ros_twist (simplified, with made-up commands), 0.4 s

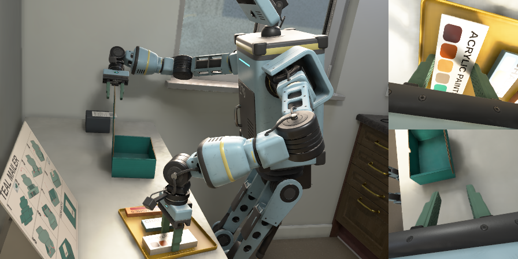R 597 -264 209, -7 69 -72, 99 10 1, 45. L 368 493 22, 1 0 -100, 37 -93 1, 60. Base. Camera 479 1392 636, -14 -94 -31, -99 10 13

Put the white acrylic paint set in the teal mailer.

right_twist: {linear: {x: 0.000, y: 0.000, z: 0.000}, angular: {x: 0.00, y: 0.00, z: 0.00}}
right_gripper: {position: 0.045}
left_twist: {linear: {x: 0.000, y: 0.000, z: 0.028}, angular: {x: 0.00, y: 0.00, z: 0.00}}
left_gripper: {position: 0.057}
cmd_vel: {linear: {x: 0.000, y: 0.000}, angular: {z: 0.000}}
